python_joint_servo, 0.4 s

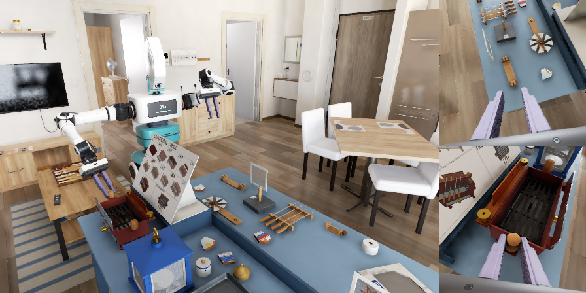R joints 79 91 -93 96 -78 35 -20, 521 -492 122, 64 20 -74, 30 -95 1, 27. L joints 115 46 -77 112 -85 97 58, 471 175 381, 45 -7 -89, -15 -99 0, 34. Torso joints 390. Base. Camera 1775 -787 780, -75 57 -34, 61 79 -1
right.servo_j([1.374, 1.584, -1.629, 1.680, -1.363, 0.607, -0.354])
right.gripper.move(0.027)
left.servo_j([2.009, 0.807, -1.350, 1.947, -1.491, 1.700, 1.015])
left.gripper.move(0.034)
torso.move(0.390)
base.move(0.000, 0.000, 0.000)

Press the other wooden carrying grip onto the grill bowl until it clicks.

right.servo_j([1.362, 1.577, -1.637, 1.672, -1.357, 0.587, -0.362])
right.gripper.move(0.000)
left.servo_j([2.008, 0.805, -1.350, 1.945, -1.492, 1.700, 1.015])
